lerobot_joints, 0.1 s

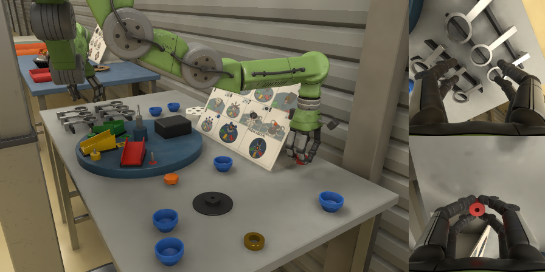R joints 16 22 30 40 144 111 -62, 585 -338 63, 0 0 -100, -99 -17 0, 3, tips 19 -9 145, 18 10 145, -18 10 145, -18 -9 145. L joints 70 -28 46 93 123 144 12, 185 482 103, 0 0 -100, -75 66 0, 72, tips 18 44 146, 18 -44 147, -18 -44 146, -18 44 147. Torso joints 791. Base. Camera -105 -919 489, 49 78 -39, 85 -53 0
{"right_j1.pos": 15.6, "right_j2.pos": 21.5, "right_j3.pos": 29.8, "right_j4.pos": 40.2, "right_j5.pos": 143.8, "right_j6.pos": 111.3, "right_j7.pos": -61.5, "right_grip.pos": 2, "right_thumb_x.pos": 18.8, "right_thumb_y.pos": -8.6, "right_thumb_z.pos": 145.5, "right_index_x.pos": 18.4, "right_index_y.pos": 10.0, "right_index_z.pos": 145.1, "right_middle_x.pos": -18.4, "right_middle_y.pos": 9.7, "right_middle_z.pos": 145.5, "right_ring_x.pos": -18.4, "right_ring_y.pos": -8.5, "right_ring_z.pos": 145.3, "left_j1.pos": 70.0, "left_j2.pos": -28.4, "left_j3.pos": 45.8, "left_j4.pos": 93.3, "left_j5.pos": 123.0, "left_j6.pos": 143.9, "left_j7.pos": 11.6, "left_grip.pos": 57, "left_thumb_x.pos": 18.4, "left_thumb_y.pos": 44.1, "left_thumb_z.pos": 146.1, "left_index_x.pos": 18.4, "left_index_y.pos": -43.6, "left_index_z.pos": 146.9, "left_middle_x.pos": -18.4, "left_middle_y.pos": -43.8, "left_middle_z.pos": 146.0, "left_ring_x.pos": -18.4, "left_ring_y.pos": 44.2, "left_ring_z.pos": 146.6, "t1.pos": 791.5, "forward.pos": 0.0, "left.pos": 0.0, "turn_left.pos": 0.0}

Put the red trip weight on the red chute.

{"right_j1.pos": 15.6, "right_j2.pos": 20.8, "right_j3.pos": 30.8, "right_j4.pos": 40.6, "right_j5.pos": 143.2, "right_j6.pos": 112.4, "right_j7.pos": -62.3, "right_grip.pos": 0, "right_thumb_x.pos": 18.5, "right_thumb_y.pos": -4.7, "right_thumb_z.pos": 143.7, "right_index_x.pos": 18.4, "right_index_y.pos": 4.3, "right_index_z.pos": 143.1, "right_middle_x.pos": -18.4, "right_middle_y.pos": 3.6, "right_middle_z.pos": 143.3, "right_ring_x.pos": -18.4, "right_ring_y.pos": -3.9, "right_ring_z.pos": 143.3, "left_j1.pos": 70.1, "left_j2.pos": -28.4, "left_j3.pos": 45.8, "left_j4.pos": 93.4, "left_j5.pos": 123.0, "left_j6.pos": 143.9, "left_j7.pos": 11.6, "left_grip.pos": 57, "left_thumb_x.pos": 18.4, "left_thumb_y.pos": 44.7, "left_thumb_z.pos": 146.1, "left_index_x.pos": 18.4, "left_index_y.pos": -43.5, "left_index_z.pos": 146.9, "left_middle_x.pos": -18.4, "left_middle_y.pos": -44.6, "left_middle_z.pos": 146.0, "left_ring_x.pos": -18.4, "left_ring_y.pos": 45.3, "left_ring_z.pos": 146.5, "t1.pos": 791.5, "forward.pos": 0.1, "left.pos": 0.0, "turn_left.pos": 0.0}
